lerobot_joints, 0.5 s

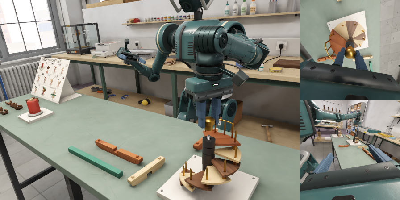R joints -2 33 25 129 -60 83 -67, 325 -194 275, 17 98 -7, 92 -13 36, 110. L joints 86 51 -58 46 -112 108 67, 543 520 226, 1 -1 -100, 97 -24 1, 31. Torso joints 461. Base. Camera 959 878 498, -52 -78 -35, -81 58 -8
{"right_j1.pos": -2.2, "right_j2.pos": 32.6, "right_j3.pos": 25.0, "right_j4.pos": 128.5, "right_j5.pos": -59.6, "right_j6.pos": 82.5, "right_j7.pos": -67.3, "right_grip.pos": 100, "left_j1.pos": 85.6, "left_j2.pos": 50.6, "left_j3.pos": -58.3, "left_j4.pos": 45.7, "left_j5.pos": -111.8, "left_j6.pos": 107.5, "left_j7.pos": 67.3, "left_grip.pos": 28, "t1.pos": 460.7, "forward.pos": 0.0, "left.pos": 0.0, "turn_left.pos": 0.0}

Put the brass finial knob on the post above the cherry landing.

{"right_j1.pos": -2.2, "right_j2.pos": 32.6, "right_j3.pos": 25.0, "right_j4.pos": 128.5, "right_j5.pos": -59.6, "right_j6.pos": 82.5, "right_j7.pos": -67.3, "right_grip.pos": 100, "left_j1.pos": 82.6, "left_j2.pos": 51.3, "left_j3.pos": -58.2, "left_j4.pos": 46.7, "left_j5.pos": -111.2, "left_j6.pos": 104.9, "left_j7.pos": 67.6, "left_grip.pos": 17, "t1.pos": 460.8, "forward.pos": 0.0, "left.pos": -0.2, "turn_left.pos": 0.0}
